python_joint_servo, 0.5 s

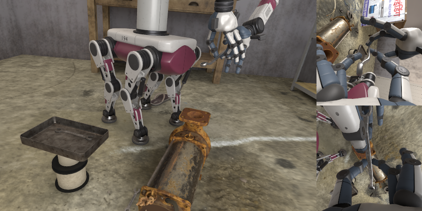R joints 150 -3 13 123 -5 13 13, 500 -110 542, 0 22 -98, 100 -1 0, 7, tips 0 -13 145, 23 78 145, 0 12 147, -23 77 145. L joints 95 38 68 104 21 -12 12, 498 -48 556, 2 -94 -33, -21 -33 92, 37, tips 0 29 145, 23 -103 129, 0 -26 146, -23 -99 133. Torso joints 9. Camera 851 -818 660, -61 68 -41, 72 69 7
right.servo_j([2.617, -0.045, 0.231, 2.145, -0.088, 0.221, 0.221])
right.gripper.move(0.007)
right.move_thumb(0.000, -0.013, 0.145)
right.move_index(0.023, 0.078, 0.145)
right.move_middle(0.000, 0.012, 0.147)
right.move_ring(-0.023, 0.077, 0.145)
left.servo_j([1.653, 0.663, 1.185, 1.813, 0.369, -0.210, 0.216])
left.gripper.move(0.037)
left.move_thumb(0.000, 0.029, 0.145)
left.move_index(0.023, -0.103, 0.129)
left.move_middle(0.000, -0.026, 0.146)
left.move_ring(-0.023, -0.099, 0.133)
torso.move(0.009)

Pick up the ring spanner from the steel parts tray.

right.servo_j([2.618, -0.045, 0.231, 2.146, -0.088, 0.221, 0.221])
right.gripper.move(0.000)
right.move_thumb(0.000, -0.001, 0.140)
right.move_middle(0.000, -0.004, 0.140)
right.move_ring(-0.023, 0.078, 0.145)
left.gripper.move(0.019)
left.move_thumb(0.000, 0.019, 0.145)
left.move_index(0.023, -0.103, 0.128)
left.move_middle(0.000, -0.017, 0.146)
left.move_ring(-0.023, -0.102, 0.129)
